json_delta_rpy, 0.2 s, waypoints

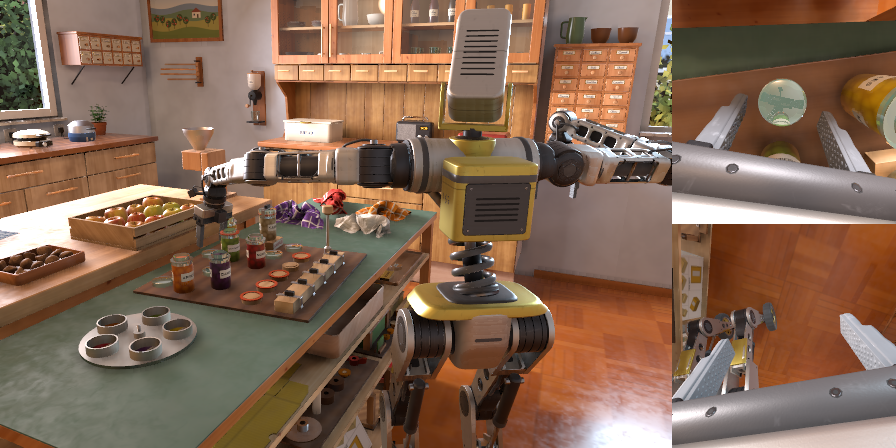R 295 -360 228, 0 0 -100, 0 -100 0, 110. L 470 653 60, 15 15 -98, 70 -72 0, 73. Base. Camera -1090 438 555, 95 -11 -28, -11 -99 1

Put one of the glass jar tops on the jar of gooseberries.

{"right": {"position": {"x": 0.0, "y": -0.1, "z": 0.0}}, "left": {"position": {"x": 0.0, "y": 1.0, "z": -15.5}, "rotation": {"roll": -0.2, "pitch": 0.0, "yaw": 0.3}}, "base": {"forward": -0.1, "left": 0.0, "turn_left": 0.0}}
